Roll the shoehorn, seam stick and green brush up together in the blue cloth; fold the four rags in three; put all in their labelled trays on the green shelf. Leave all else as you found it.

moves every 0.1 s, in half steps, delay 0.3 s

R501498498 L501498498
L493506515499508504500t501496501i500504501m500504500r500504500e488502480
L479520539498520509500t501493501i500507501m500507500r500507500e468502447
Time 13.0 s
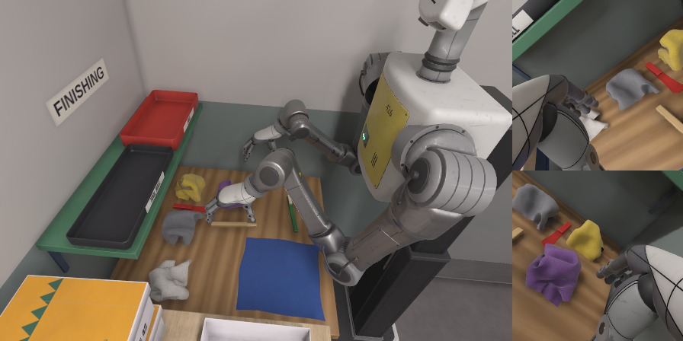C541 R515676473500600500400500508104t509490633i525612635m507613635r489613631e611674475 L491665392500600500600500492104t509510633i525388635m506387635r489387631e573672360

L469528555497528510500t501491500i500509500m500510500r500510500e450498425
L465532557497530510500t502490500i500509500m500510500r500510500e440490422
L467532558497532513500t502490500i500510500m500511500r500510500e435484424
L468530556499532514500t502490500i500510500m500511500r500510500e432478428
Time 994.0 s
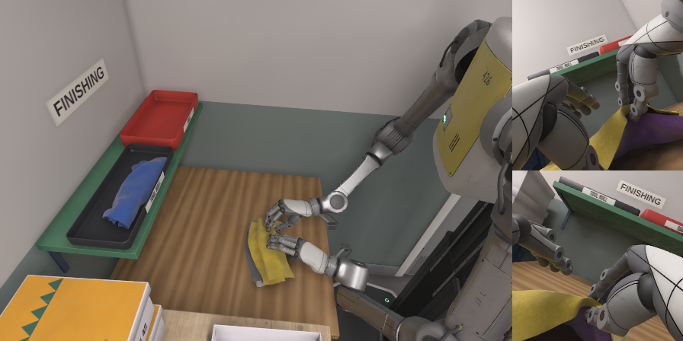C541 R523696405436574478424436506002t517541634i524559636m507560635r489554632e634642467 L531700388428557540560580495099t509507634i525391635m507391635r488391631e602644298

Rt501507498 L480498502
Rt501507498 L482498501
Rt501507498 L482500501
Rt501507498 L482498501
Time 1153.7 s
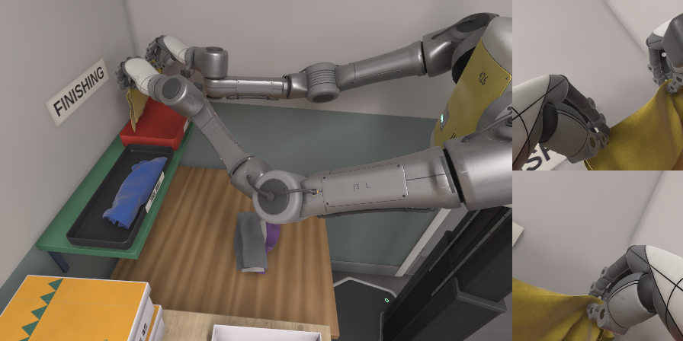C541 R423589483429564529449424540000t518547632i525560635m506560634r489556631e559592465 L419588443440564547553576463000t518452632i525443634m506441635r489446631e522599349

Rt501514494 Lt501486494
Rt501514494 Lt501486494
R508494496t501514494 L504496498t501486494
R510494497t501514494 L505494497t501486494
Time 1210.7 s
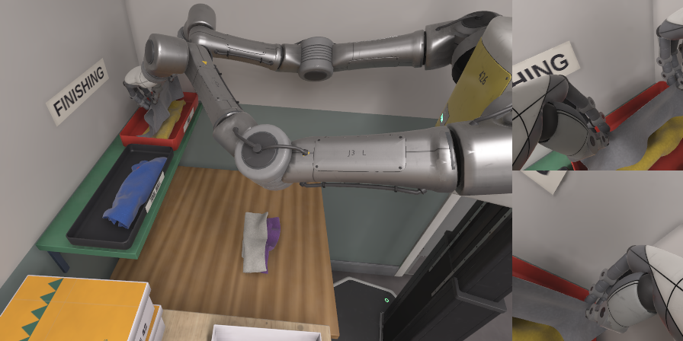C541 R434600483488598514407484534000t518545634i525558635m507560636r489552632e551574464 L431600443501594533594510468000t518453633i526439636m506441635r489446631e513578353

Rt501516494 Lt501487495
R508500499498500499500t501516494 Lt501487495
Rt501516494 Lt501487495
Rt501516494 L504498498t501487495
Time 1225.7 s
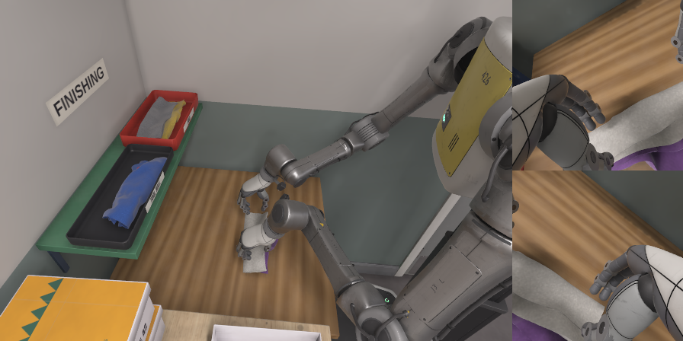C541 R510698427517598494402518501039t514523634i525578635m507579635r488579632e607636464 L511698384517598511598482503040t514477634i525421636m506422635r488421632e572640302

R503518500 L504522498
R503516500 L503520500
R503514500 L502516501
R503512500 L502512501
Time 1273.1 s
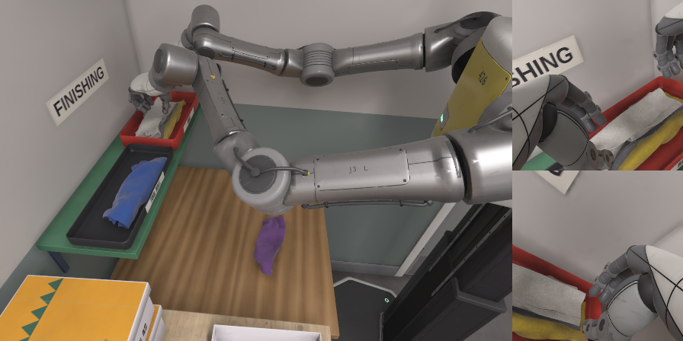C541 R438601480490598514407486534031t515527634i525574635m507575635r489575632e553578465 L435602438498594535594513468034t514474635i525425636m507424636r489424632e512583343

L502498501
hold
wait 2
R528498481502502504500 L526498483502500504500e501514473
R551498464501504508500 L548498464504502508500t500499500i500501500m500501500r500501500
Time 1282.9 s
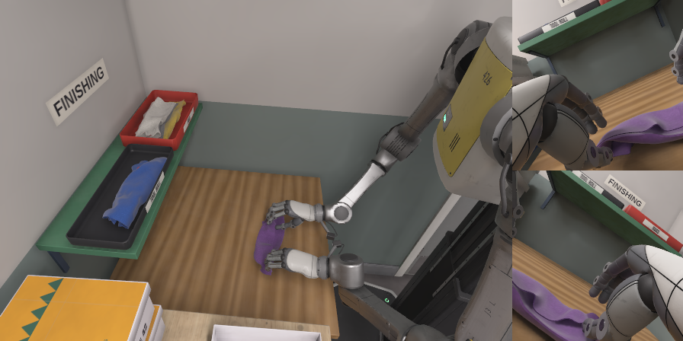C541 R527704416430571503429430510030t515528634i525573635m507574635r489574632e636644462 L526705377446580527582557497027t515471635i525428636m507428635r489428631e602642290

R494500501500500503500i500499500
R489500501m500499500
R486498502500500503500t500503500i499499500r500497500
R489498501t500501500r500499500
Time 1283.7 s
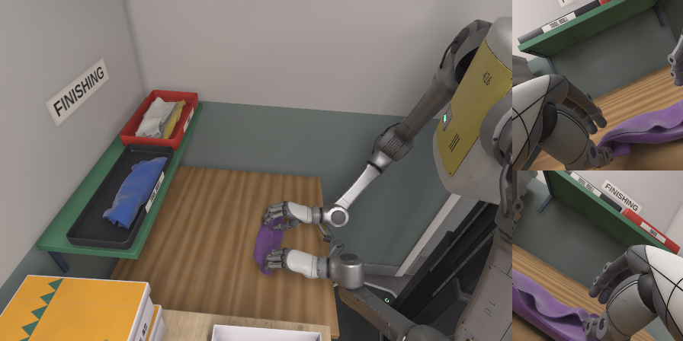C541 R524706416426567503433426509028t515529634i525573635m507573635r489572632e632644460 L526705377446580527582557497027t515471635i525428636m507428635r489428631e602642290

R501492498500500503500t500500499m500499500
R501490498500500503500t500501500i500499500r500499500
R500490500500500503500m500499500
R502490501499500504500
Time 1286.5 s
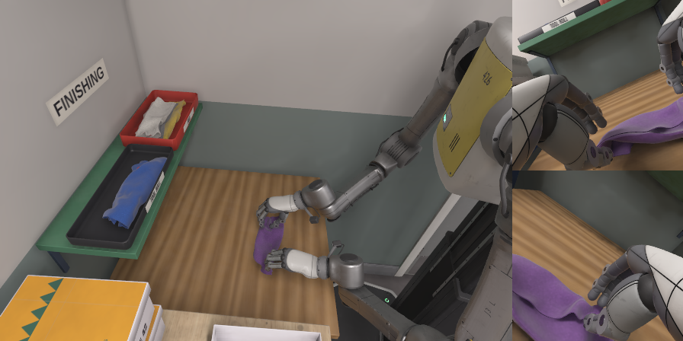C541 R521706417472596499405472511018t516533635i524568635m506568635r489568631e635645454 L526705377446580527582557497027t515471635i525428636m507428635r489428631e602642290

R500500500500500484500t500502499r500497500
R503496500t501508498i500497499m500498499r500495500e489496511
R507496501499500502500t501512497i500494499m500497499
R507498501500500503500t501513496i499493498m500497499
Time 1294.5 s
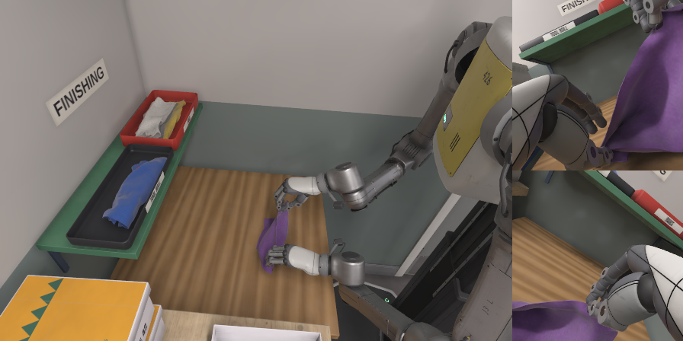C541 R532676411466594503408466519000t519550632i524560635m506558634r489556631e645646453 L527703380442577528579561495027t515471635i525428636m507428635r489427631e602642291

Rt500509496 L502496501
Rt500509496i499491497r500499500
R503498500t500509496 L502498501499500502500
Rt500509496
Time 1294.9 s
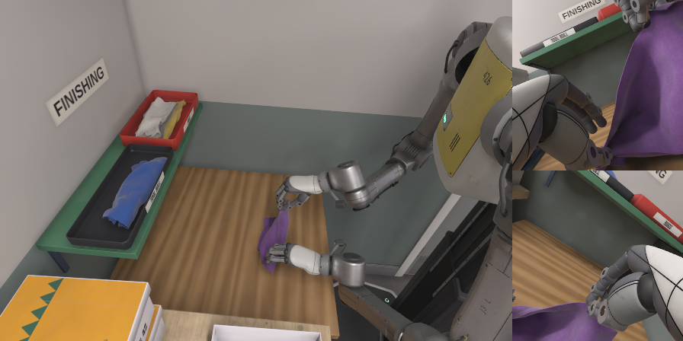C541 R532673409466594503408466519000t519550632i524560635m506557634r489556631e645646451 L527702381440574529577564494027t515471635i525427636m507427636r489427631e600642291

Rt500509496
Rt500509496
Rt500509496 Lt500501500
Rt500509496 L506498502i500499500m500499500r500499500
Rt500509496 L511496506500500503500
Rt500509496 L513494510t500502500i500498500m500498500r500498500
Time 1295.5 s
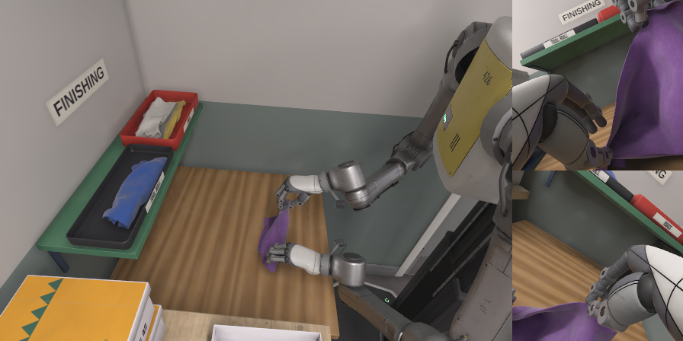C541 R532673409466594503408466519000t519550632i525559635m506557634r489555631e645646451 L527702381439574529576564494027t515471635i525427636m507427636r489427631e600642292

Rt500509496 L511496509500500503500t500501500i500499500m500499500r500499500
Rt500509496 L508496509500500503500t500502500i500498500m500498500r500498500
Rt500509496 L507496511500500503500t500500499i500499500m499500500r500500499
Rt500509496 L503496512499500504500t500502500i500498500m500498500r500498500
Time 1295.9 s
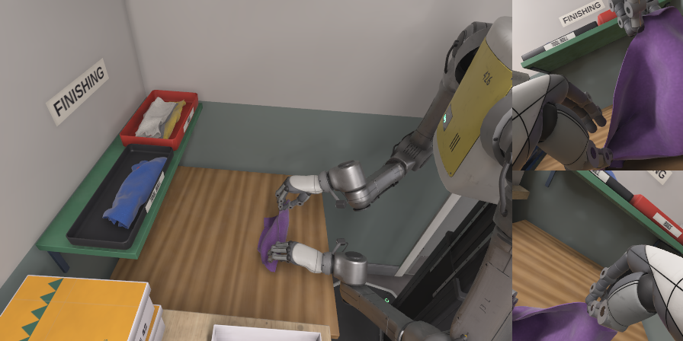C541 R532673409466594503408466519000t519550632i525559635m506557634r489555631e645646451 L528701382439573529575565494031t515473635i525426636m507426636r489425632e601642292

Rt500509496 L503496512t500501500i500500499m500499500r500499500
Rt500509496 L500494513502500504500t500503500i500498500m500498500r500497500
Rt500509496 L499494514502500504500t500501500i500499500m500499500r500499500
Rt500509496 L497496510t500502500i500497501m500498500r500498500
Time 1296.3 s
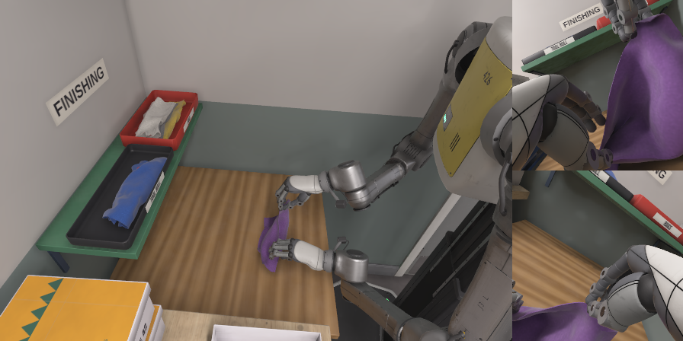C541 R532673409466594503408466519000t519550632i525559635m506557634r489555631e645646451 L529701384437572529574567494033t515473634i525424636m506425636r489424631e601643294

Rt500509496 L497498508500500503500t500502500i500498500
Rt500509496 L496498505
Rt500509496 L495498503500500503500
Rt500509497 L493498499
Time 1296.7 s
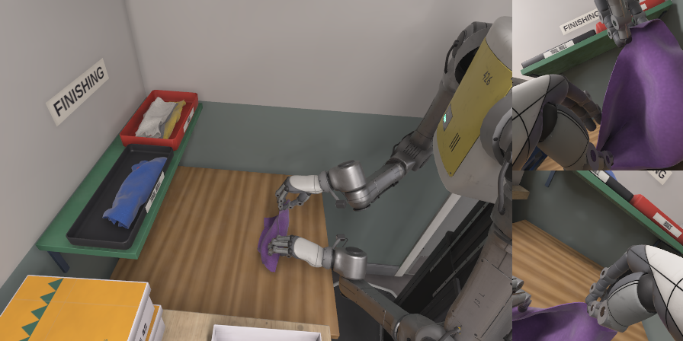C541 R532673409466594503408466519000t519550632i525559635m506557634r489555631e645646451 L528700387435570529572569495038t514476634i525422636m506422636r488422631e601644296

Rt500509497 L490498500500500503500
Rt500509496 L490498500
Rt500509496 L489498501
Rt500509496 L489498501499500502500
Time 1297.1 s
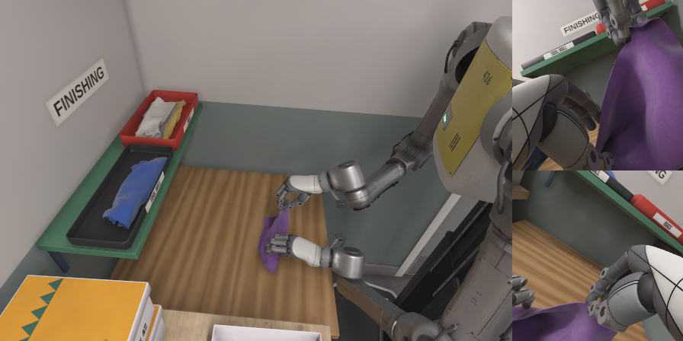C541 R532673409466594503408466519000t519550632i525559635m506557634r489555631e645646451 L527700387434569529571570495040t514477634i525421635m506422636r488421631e599644297

Rt500509496 L487498500
Rt500509496 L487500500500500503500
Rt500509496 L487500500
Rt500509496 L492498501
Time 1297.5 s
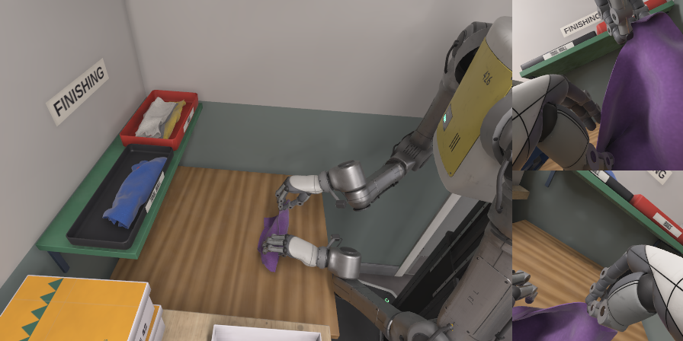C541 R532673409466594503408466519000t519550632i525559635m506557634r489555631e645646451 L524700387433568529570571495040t514477634i525421635m506422636r488421631e597644298

Rt500509496
Rt500509496
Rt500509496
Rt500509496
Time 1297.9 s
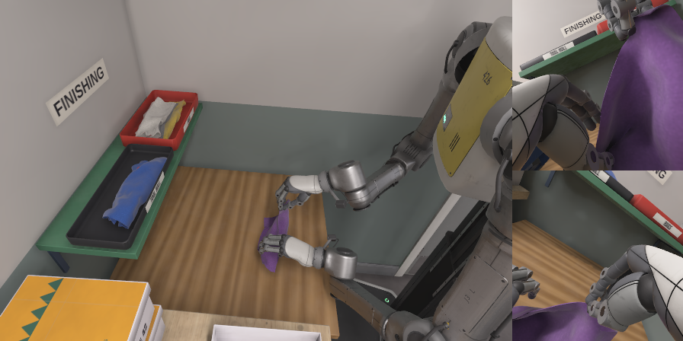C541 R532673409466594503408466519000t519550632i525559635m506557634r489555631e645646451 L521700387433568529570572495040t514477634i525421635m506422636r488421631e595644298

R502500501t500509496 Lt500498500i500502500m500501500r500501500
R501508506500500503500t500509496 L502498497500500503500
R500518510t500509496 L504498495t500498500m500502500
R502524514500498503500t500509496 L503498492t500497500i500501500r500504500
R500522516499498504500t500509496e505498519 L503496492499500502500t501493498i500504499m500503499r500507500
R500520513501498506500t500509496e505498517 L502496494500500503500t500498500i500503500m500503500r500502500
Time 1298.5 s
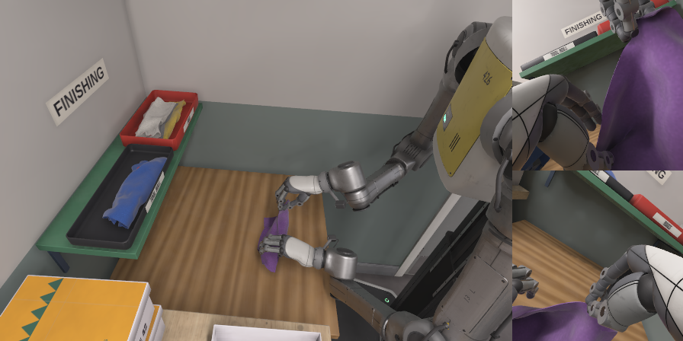C541 R532674410465594503408465519000t519550632i525559635m506557634r489555631e646646451 L522700387432567530569572495037t514476634i525423635m506423636r488422631e595644298

R499522512t500509496e504498511 L504498495t500497500m500502500r500503500
R500522513500500503500t500509496e505498507 L505498494500500503500t500502501i500499501r501500500
R500522513499500504500t500509496e507498508 L503498492t500498500i500503500m500503500r500502500
R501520511501500506500t500509496 L503498492t500498500i500502500m500502500r500504500
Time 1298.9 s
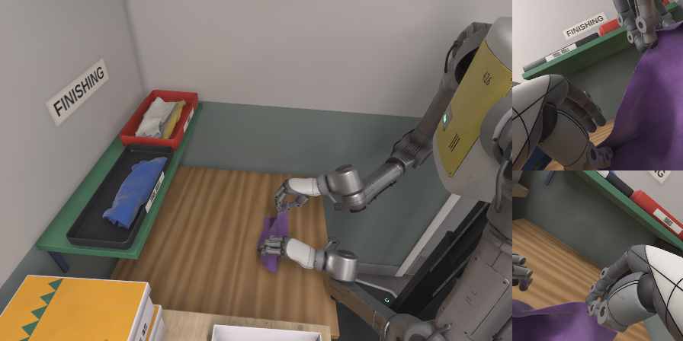C541 R532678412463593503409463517000t519550632i525559635m506557634r489555631e647646454 L522700386431566529568573495029t515471633i525426635m506425635r489427631e596644297

R500520510501498506500t500509496 L502498494500500503500t501492498i500505499m500503499r500505500
R500520510t500509496 L502498494t500498500i500502500m500502500r500501500
R500520510500498503500t500509497 L502498494t500498500i500502500m500501500r500502500
R500520510500500503500t500509497 L503498492t499503501r500499500
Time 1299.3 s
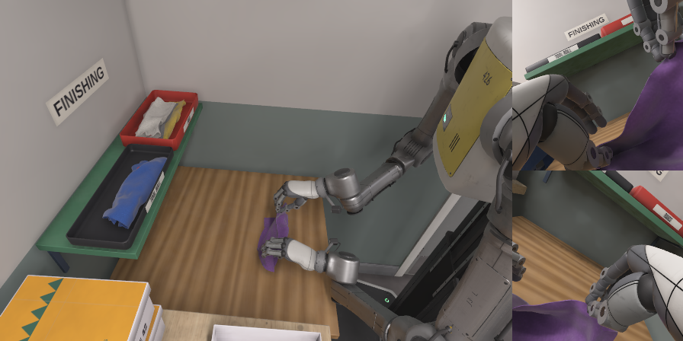C541 R531684415460591503410460517000t519550632i525559635m506557634r489555631e648645456 L522699384430565530567574495025t515470634i525428635m506428635r489430631e596643296

R500520510499500504500t500510496 L503498492t500501500r500501500
R500518510499500504500t500509496 L502498494t500496499i500503499m500502499r500504500
R500518510499498504500t500509496 L502498494t500499500i500501500m500501500r500501500
R500520510t500509496 L502498494t500501500i500499500m500499500r500501500
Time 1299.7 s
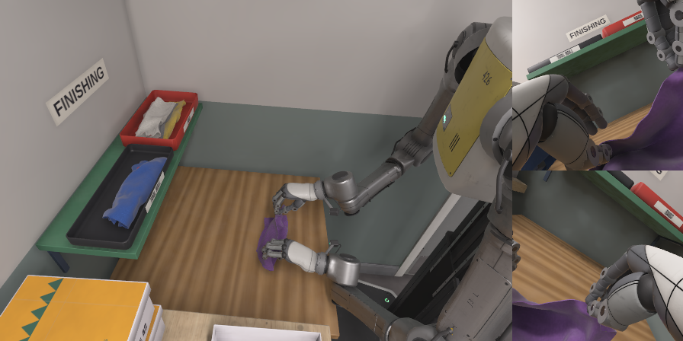C541 R530688417458591503411458516000t519550632i525559635m506557634r489555631e649645456 L522699383430565530567574495022t516468634i525430635m506430635r489431631e596643295

R500518510500498503500t500509496 L503498492t500497500i500501500m500501500r500501500
R501518508500500503500t500509496 L503498492t500501500i500500501m500501500r500499500
R501518508499500504500t500509496e497498508 L502498494t500498500i500503500m500504500r499500500
R501518508499500504500t500509496 L502498494t500498499m500501500r500502500
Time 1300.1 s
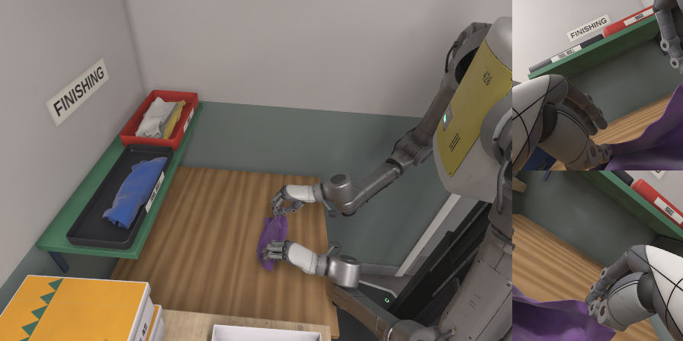C541 R530693419456590502412456516000t519550632i525559635m506557634r489555631e650645457 L522699382430565530567574495020t516467634i525431635m506430635r489433631e596643294

R499516507500498503500t500509496 L502498494t500501501i500502500r500501500
R500510503t500509496
R502502501t500509496 Lt500495499i500503499m500502500r500503500
Rt500509496 Lt500499500i500501500m500500501r500499500
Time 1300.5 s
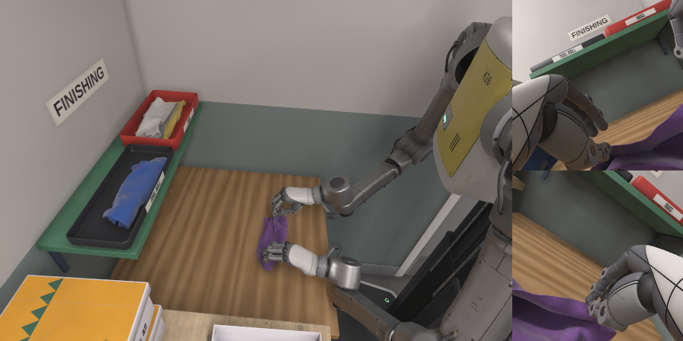C541 R530696421453588502413454516000t519550632i525559635m506557634r489555631e649645458 L523699381430565530567574495016t516465633i525434635m506433635r488434631e596642293

Rt500509496 Lt500498500i500501500m500499501r501500500
Rt500509496 Lt500494498i499504499m500501499r500503500
Rt500509496 Lt500501500i500499500m500502500r500499500
Rt500509496 Lt500502501
Rt500509496
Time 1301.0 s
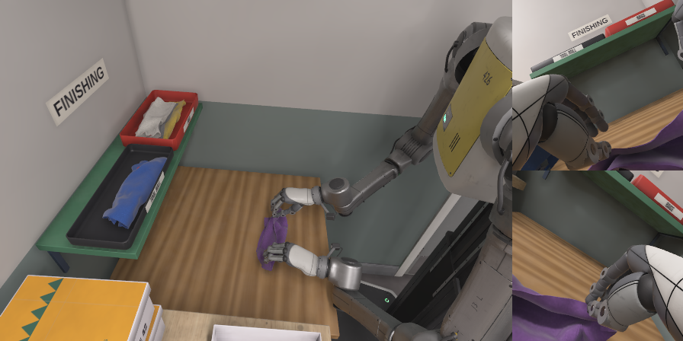C541 R529697421453588502413453515000t519550632i525559635m506557634r489555631e649645458 L523699380430565530567575495014t516464634i525435635m506432636r489435631e596642293

Rt500509496
Rt500509496
Rt500509496 Lt500501500i500499500m500499500r500499500
Rt500509496 L501498498499500492500
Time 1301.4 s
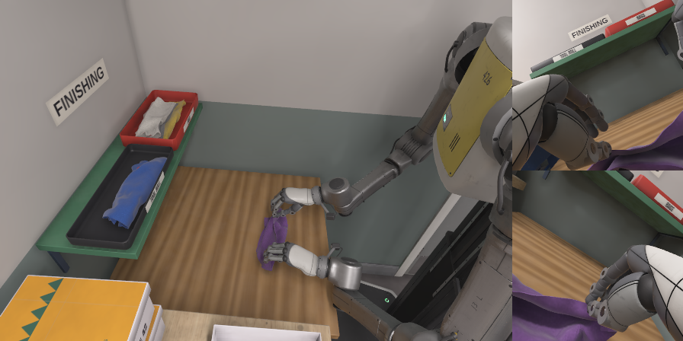C541 R529697421453588502413453515000t519550632i525559635m506557634r489555631e649645458 L523699380430565530567575495014t516464635i525435635m506434636r489434631e596642293

Rt500509496 L501498498496500482500
Rt500509496 L500498500496500476500t500501500i500499500m500499500r500499500
Rt500509496 L500498500496498476500
Rt500509496 L500498500496498476500t500501500i500498500m500498500r500498500
Rt500509496 L500498500497498478500i500499500m500499500r500499500
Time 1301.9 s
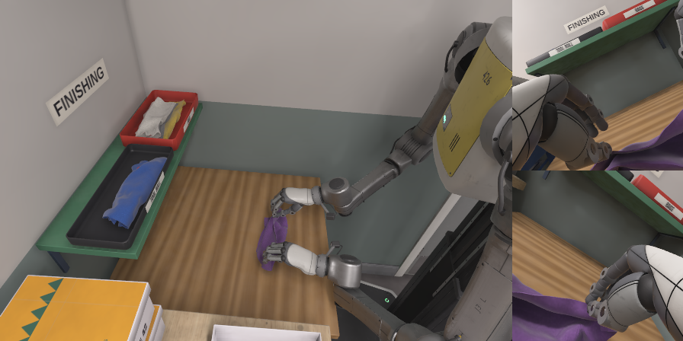C541 R529697421453588502413453515000t519550632i525559635m506557634r489555631e649645458 L523699380436571529573568494016t516465635i525434635m506433636r489433631e597642291

Rt500509497 L500500500497498478500t500502500i500498500m500498500r500498500
Rt500509497 L498502499496498476500i500499500m500499500r500499500
Rt500510496 L496502499496498476500e503502505
Rt500509496 L496502502496498476500
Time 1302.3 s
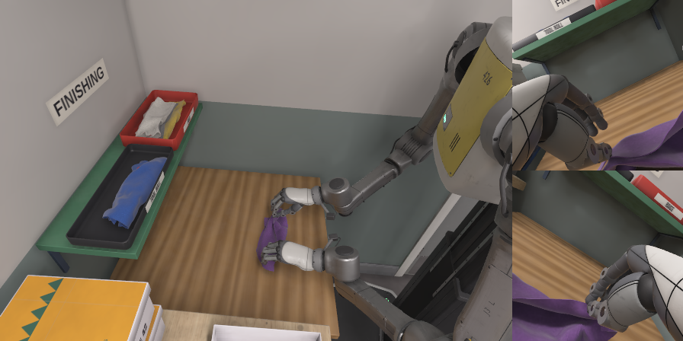C541 R529697421453588502413453515000t519550632i525559635m506557634r489555631e649645458 L523700380449582526583555493018t516466635i525432635m506432636r489431631e601642290

Rt500509496 L496504502496500476500
Rt500509496 L496506502494500475500
Rt500509496 L494508501494498475500
Rt500509496 L494508501494498475500i500499500m500499500r500499500
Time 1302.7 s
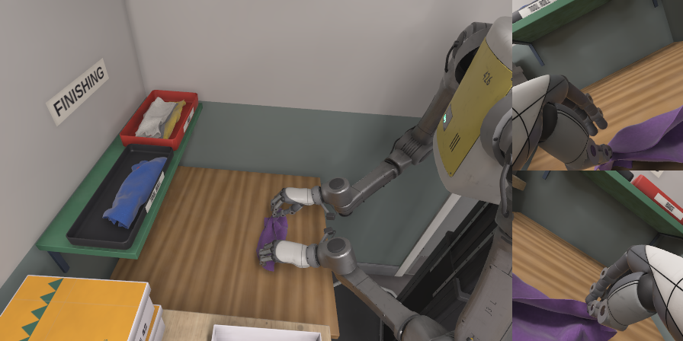C541 R529697421453588502413453515000t519550632i525559635m506557634r489555631e649645458 L522701380464590523592539493021t515468635i525431635m506431636r489430631e603642291

Rt500509496 L494506501494500475500
Rt500509496 L494504501496500476500t500499500i500501500m500501500r500501500
Rt500509496 L497502500498500483500
Rt500509496 Lt500498500i500501500m500502500
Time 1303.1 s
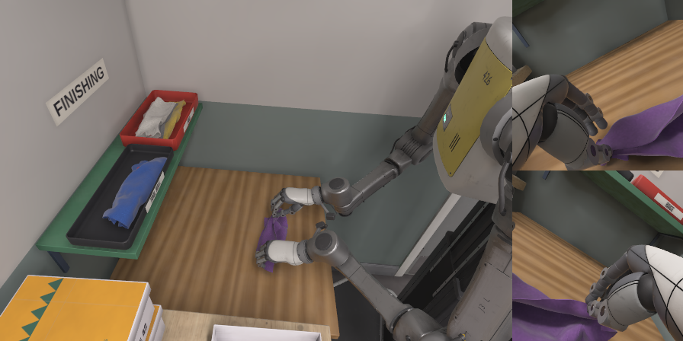C541 R529697421453588502413453515000t519550632i525559635m506557634r489555631e649645458 L522703380479596520597523492021t515468635i525431635m506431636r489430631e600643293

Rt500509496 L503500500500500497500r500503500
Rt500509496 L503500500498500499500t501494498i500502499m500502499r500506500
Rt500509496 L503500500t500499500i500501500m500502500r500501500
Rt500509496 L503500500498498499500t500497500i500504500m500504500r500502500
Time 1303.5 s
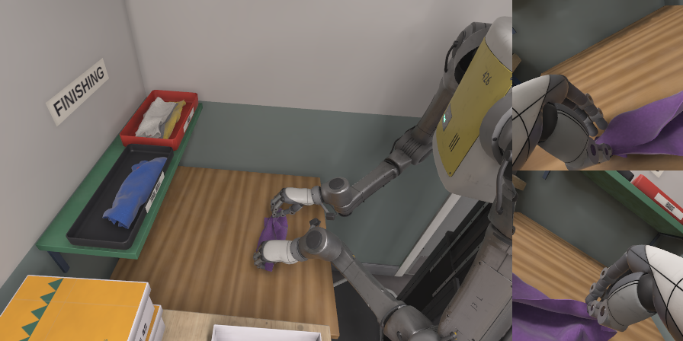C541 R529697421453588502413453515000t519550632i525559635m506557634r489555631e649645458 L521705380491598519599511492019t516467635i525432635m506432636r489431631e595643294

Rt500509496 L506500499500498497500m500504500r500502500
Rt500509496 Li500504500
Rt500509496 Lt500496499i500501500r500505500
Rt500509496 Lt500500501r500500499
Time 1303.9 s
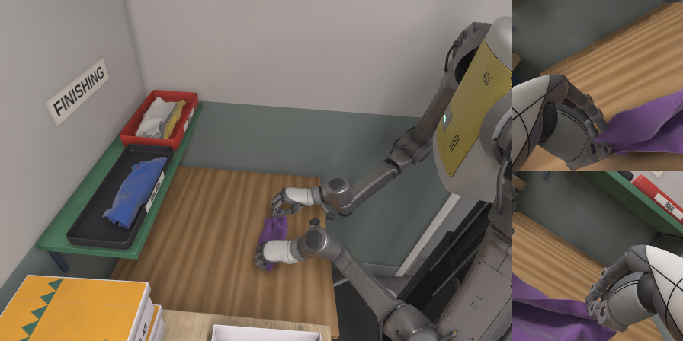C541 R529697421453588502413453515000t519550632i525559635m506557634r489555631e649645458 L522705380492598518599510492012t516463634i525434635m506435635r489435631e595643294

Rt500509496 Lt500499500i500501500r500501500
Rt500509496 Lt500493498i499505499m500503499r500503500
Rt500509496 Lt500500499i500501500m500500501r500499500
Rt500509496 Lt500502500m500499500
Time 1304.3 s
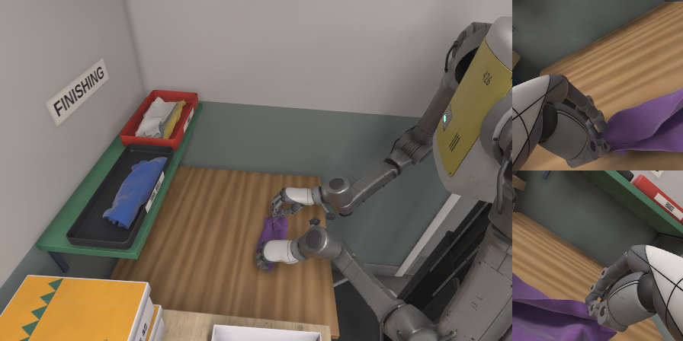C541 R529697421453588502413453515000t519550632i525559635m506557634r489555631e649645458 L522705380492598518599509492008t517461634i525436635m506437635r489439631e595643294

Rt500509496 Lt499504501r500497500
Rt500509496
Rt500509496
Rt500509496
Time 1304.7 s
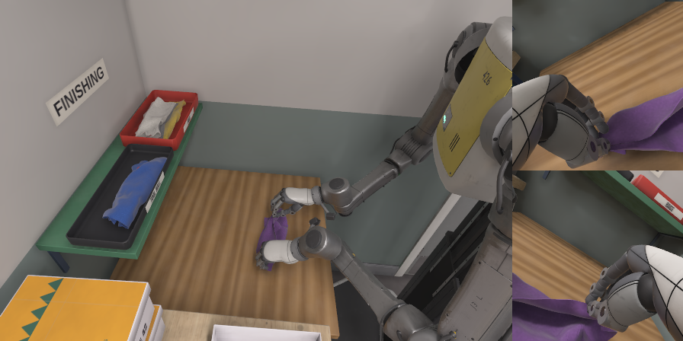C541 R529697421453588502413453515000t519550632i525559635m506557634r489555631e649645458 L522705380492598518599509492006t517460634i525438635m506437635r489437631e595643294

Rt500509496 L503496500t500501500i500498500m500499500r500498500
Rt500509496 L503492500e492498494
Rt500509496 L506490499t500502500i500498500m500498500r500498500
Rt500509496 L506490499t500502500i500498500
Rt500509496 L506490499t500503500i500498500m500498500r500498500
Rt500509496 L506488499m500498500r500498500
Rt500509496 L508490499502500501500t500502500i500498500m500498500r500498500
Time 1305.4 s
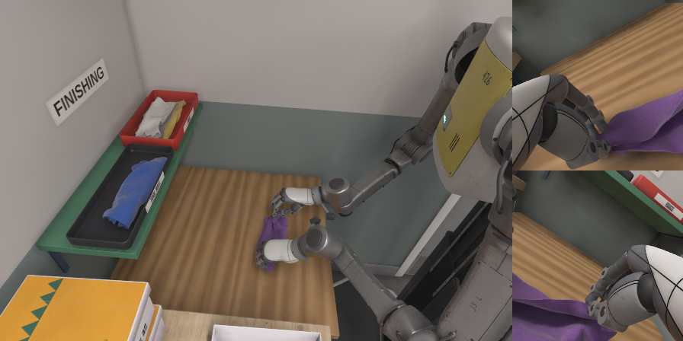C541 R529697421453588502413453515000t519550632i525559635m506557634r489555631e649645458 L522704380492598518599509492010t516463634i525436635m506436635r489435631e595642293

Rt500509496 L511492499505500509500t500502500m500498500r500498500
Rt500509496 L513494500510500516500t500502500i500498500m500498500r500498500
R502492497t500509496 L514496501512500520500t500502500i500498500m500498500r500498500
R502484494500502497500t500509496 L516496502514498521500t500502500i500497500m500498500r500498500
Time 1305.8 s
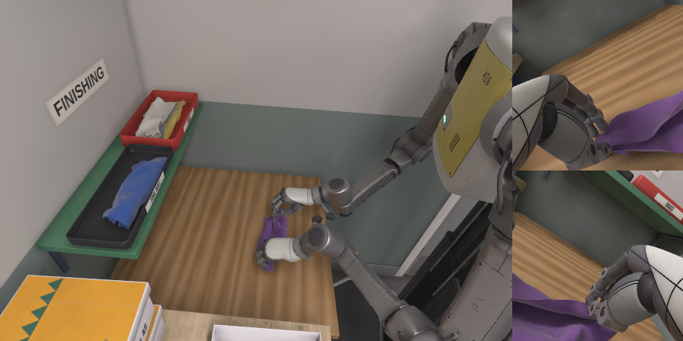C541 R529697421453588502413453515000t519550632i525559635m506557634r489555631e649645458 L523702380492598518599509492015t516465634i525434635m506434635r489433631e596642293

R504472488501502496500t500510496 L516496502514498521500t500502500r500498500
R505464484501502496500t500510496 L516498502514498521500t500502500i500498500m500498500r500498500e536500500
R505458481501502496500t500509496 L516498505513498523500t500502500e530498498
R505454481501502496500t500509496 L518500504514498521500t500502500i500498500m500497500r500498500
